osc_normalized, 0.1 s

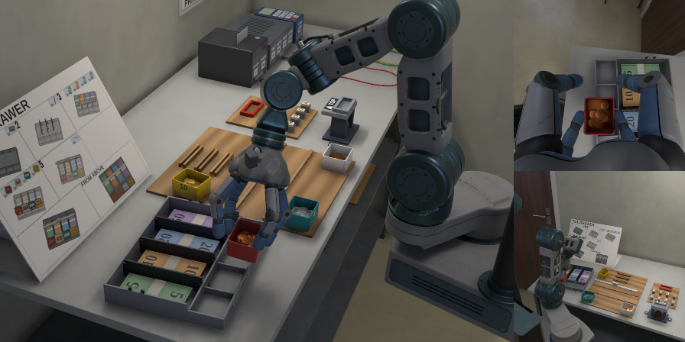R 349 372 127, -11 50 -86, 89 -34 -32, 82, tips 0 -50 158, 50 0 157, 0 51 157, -51 0 157. Camera -261 1213 909, 49 -69 -53, -80 -60 4

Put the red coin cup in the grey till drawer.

[-0.017, 0.151, -0.006, -0.012, -0.011, 0.005, 0.17, 0.000, 0.000, 0.000, 0.000, 0.000, 0.000, 0.000, 0.000, 0.000, 0.000, 0.000, 0.000]
